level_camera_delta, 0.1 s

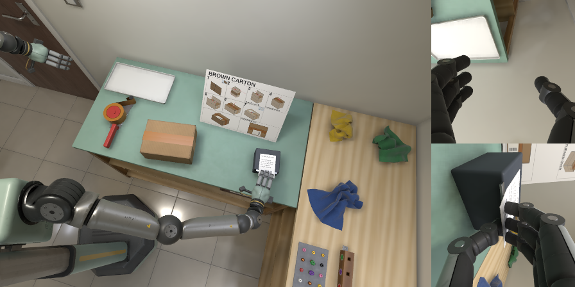R 236 1145 259, 37 34 87, 5 -94 34, 0, tips 0 -4 144, 23 9 146, 0 8 146, -23 7 146. L -746 973 789, 36 87 34, -84 14 53, 84, tips 0 52 145, 23 -50 147, 0 -50 147, -23 -50 147. Base. Camera 1224, 0 94 35, 100 0 0

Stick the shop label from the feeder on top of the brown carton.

R499502500499500501501t500528480i500484493m500482492r500484492 L500500500500500500501t500500500i500500500m500500500r500500500 B500500500
